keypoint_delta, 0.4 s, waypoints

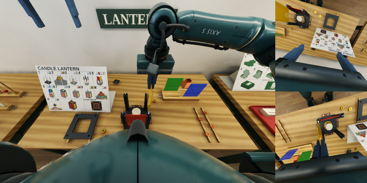R 53 260 262, 0 100 0, -100 0 0, 2. L -250 73 354, 0 100 0, -100 0 0, 110. Base. Head 0 49. Camera 565, 0 75 66, 100 0 0

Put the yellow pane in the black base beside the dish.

R500585499495499500504499500 L500500500 B500500500
